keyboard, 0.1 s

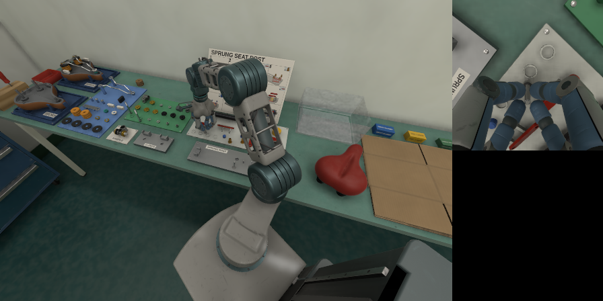R -105 627 637, 0 100 0, 39 0 92, 16, tips 0 -17 158, 17 0 157, 0 18 157, -17 0 158. Camera 1465, 0 79 61, 100 0 0

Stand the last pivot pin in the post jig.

> x9 thumb 0 2 0 index -2 0 0 middle 0 -2 0 ring 2 0 0
